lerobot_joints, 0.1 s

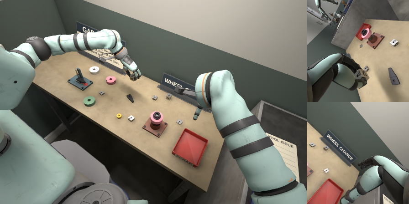R joints 79 90 -47 122 -129 94 -153, 485 -281 1094, 0 0 -100, 100 0 0, 81, tips 13 -10 103, 18 89 104, 3 90 105. L joints 78 50 -56 88 115 -73 -19, 568 84 967, 18 1 -98, -9 100 0, 19, tips 13 -24 104, 18 -55 105, 3 -57 105. Torso joints 221. Base. Camera 111 -298 1507, 55 30 -78, 56 -83 8
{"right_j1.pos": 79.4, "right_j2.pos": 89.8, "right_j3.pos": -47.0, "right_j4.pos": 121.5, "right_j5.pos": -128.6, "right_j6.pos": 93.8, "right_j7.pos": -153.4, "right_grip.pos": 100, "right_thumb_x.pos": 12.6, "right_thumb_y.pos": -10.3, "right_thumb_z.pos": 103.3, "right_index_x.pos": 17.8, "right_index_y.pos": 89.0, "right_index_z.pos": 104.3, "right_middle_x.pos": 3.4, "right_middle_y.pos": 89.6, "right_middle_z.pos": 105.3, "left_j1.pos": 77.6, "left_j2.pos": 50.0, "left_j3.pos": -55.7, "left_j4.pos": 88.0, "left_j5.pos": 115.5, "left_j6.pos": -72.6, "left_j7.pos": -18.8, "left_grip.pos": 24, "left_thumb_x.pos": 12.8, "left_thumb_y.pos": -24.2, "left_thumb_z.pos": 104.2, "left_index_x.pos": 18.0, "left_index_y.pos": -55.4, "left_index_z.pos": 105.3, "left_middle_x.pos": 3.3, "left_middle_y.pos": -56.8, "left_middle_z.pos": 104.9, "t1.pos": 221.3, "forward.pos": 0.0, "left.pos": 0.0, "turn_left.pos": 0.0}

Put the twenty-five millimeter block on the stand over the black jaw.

{"right_j1.pos": 79.4, "right_j2.pos": 89.8, "right_j3.pos": -47.1, "right_j4.pos": 121.5, "right_j5.pos": -128.8, "right_j6.pos": 93.8, "right_j7.pos": -153.4, "right_grip.pos": 100, "right_thumb_x.pos": 12.6, "right_thumb_y.pos": -10.3, "right_thumb_z.pos": 103.3, "right_index_x.pos": 17.8, "right_index_y.pos": 89.0, "right_index_z.pos": 104.3, "right_middle_x.pos": 3.4, "right_middle_y.pos": 89.6, "right_middle_z.pos": 105.3, "left_j1.pos": 73.0, "left_j2.pos": 58.0, "left_j3.pos": -53.4, "left_j4.pos": 93.7, "left_j5.pos": 119.2, "left_j6.pos": -73.0, "left_j7.pos": -22.1, "left_grip.pos": 6, "left_thumb_x.pos": 15.8, "left_thumb_y.pos": -38.2, "left_thumb_z.pos": 99.2, "left_index_x.pos": 17.4, "left_index_y.pos": -44.2, "left_index_z.pos": 102.0, "left_middle_x.pos": 3.4, "left_middle_y.pos": -52.5, "left_middle_z.pos": 103.6, "t1.pos": 221.9, "forward.pos": 0.0, "left.pos": -0.1, "turn_left.pos": 0.0}
